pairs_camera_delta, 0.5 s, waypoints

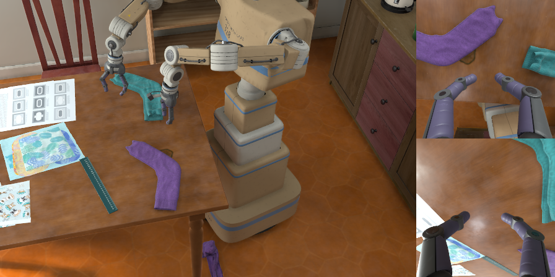R -418 -212 2167, -14 81 57, 96 25 -11, 54, tips 0 -36 146, 0 35 147. L -167 -85 1953, -15 68 72, -37 -71 60, 30, tips 0 24 146, 0 -23 146. Base. Camera 2265, 1 -70 -72

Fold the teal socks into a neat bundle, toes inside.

R: position x=+5 y=-125 z=+132 rotation rx=+7.8 ry=+15.2 rz=+3.9 grip=-1 thumb thumb_x=+0 thumb_y=-1 thumb_z=+0 index index_x=+0 index_y=+0 index_z=+0 | L: position x=+0 y=-1 z=+1 rotation rx=-0.1 ry=+0.0 rz=+0.0 grip=-1 thumb thumb_x=+0 thumb_y=+0 thumb_z=+0 index index_x=+0 index_y=-1 index_z=+0 | base forward=+0 left=+0 turn_left=+0.0
